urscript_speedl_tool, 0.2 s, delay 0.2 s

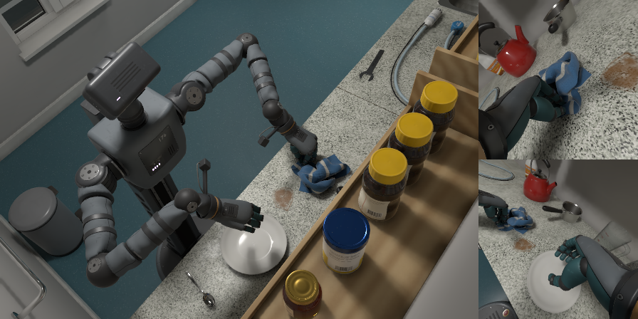R -133 1067 551, 6 96 29, 98 0 -20, 40, tips 15 19 124, 21 75 125, 4 74 125, -13 76 122, -28 77 109. L 50 1190 793, 2 100 -1, -86 2 50, 0, tips 15 -36 125, 21 -52 126, 3 -48 125, -13 -47 122, -28 -49 109. Camera 2136, -11 82 56, 99 14 0

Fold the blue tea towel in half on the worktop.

speedl(in_tool([0.000, 0.000, 0.000, 0.00, 0.00, 0.00]), a=5) # right
rq_move(148) # right
set_thumb([0.000, 0.000, 0.000]) # right
set_index([0.000, 0.000, 0.000]) # right
set_middle([0.000, 0.000, 0.000]) # right
set_ring([0.000, 0.000, 0.000]) # right
set_little([0.000, 0.000, 0.000]) # right
speedl(in_tool([0.003, -0.002, -0.012, 0.00, 0.00, 0.00]), a=5) # left
rq_move(255) # left
set_thumb([0.000, -0.006, -0.002]) # left
set_index([0.000, 0.000, 0.000]) # left
set_middle([0.002, 0.006, -0.002]) # left
set_ring([0.000, 0.000, 0.000]) # left
set_little([0.000, 0.000, 0.000]) # left
